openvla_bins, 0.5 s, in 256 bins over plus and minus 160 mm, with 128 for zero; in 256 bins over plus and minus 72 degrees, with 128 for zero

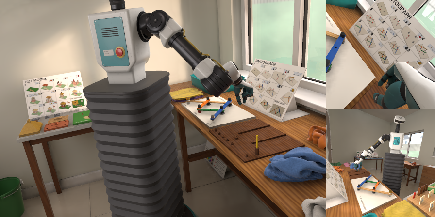R 419 -36 1464, 12 93 34, 80 -29 53, 8, tips 15 30 124, 15 63 125, 6 44 75, -10 40 66, -21 39 60. Base. Camera 634, -12 -93 -34

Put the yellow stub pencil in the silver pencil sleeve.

128 128 128 128 128 128 22 128 128 128 128 128 128 128 128 128 128 128 128 128 128 128 128 128 101
